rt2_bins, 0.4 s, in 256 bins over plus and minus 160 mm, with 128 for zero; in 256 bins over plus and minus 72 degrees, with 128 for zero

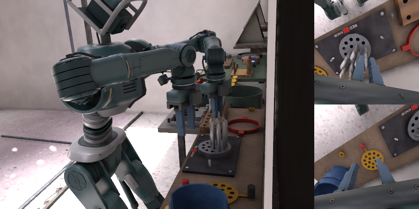R 374 -232 200, 1 0 -100, 30 95 0, 44. L 417 48 145, 0 1 -100, 61 79 1, 11. Base. Camera 585 -1039 540, -33 90 -30, 94 32 -8

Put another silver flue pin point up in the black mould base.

0 128 128 128 128 128 128 154 128 128 120 128 128 128 255 128 128 128
